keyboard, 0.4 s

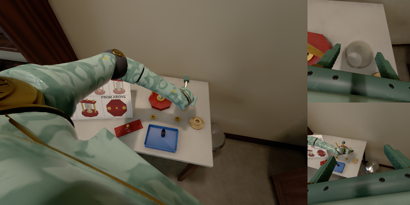R 367 40 81, -11 50 86, 97 -11 20, 110. L 177 584 472, 30 73 61, 90 0 -44, 80. Base. Head 37 53. Camera 1487, 0 80 60, 100 0 0

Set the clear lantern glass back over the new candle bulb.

L> d1 f1 s1 x28
